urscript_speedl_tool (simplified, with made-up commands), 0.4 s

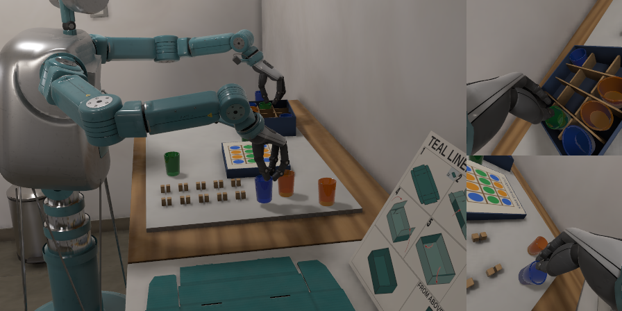R 68 529 1309, 0 100 0, 84 0 54, 0, tips 14 40 124, 21 51 126, 4 54 125. L 111 527 1984, -4 100 -2, -97 -3 22, 10, tips 15 -34 124, 21 -60 126, 5 -59 125. Base. Camera 613, -1 34 94, 100 3 0

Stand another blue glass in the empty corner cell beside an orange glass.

right: speedl(in_tool([0.095, 0.058, -0.163, 0.00, 0.00, 0.00]), a=5)
right: rq_move(255)
right: set_thumb([0.000, 0.000, 0.000])
right: set_index([0.000, 0.000, 0.000])
right: set_middle([0.001, -0.002, 0.000])
left: speedl(in_tool([-0.091, 0.029, -0.062, 0.02, -0.01, -0.14]), a=5)
left: rq_move(218)
left: set_thumb([0.000, 0.000, 0.000])
left: set_index([0.000, 0.000, 0.000])
left: set_middle([0.000, 0.000, 0.000])
set_base([0.000, 0.000, 0.000])
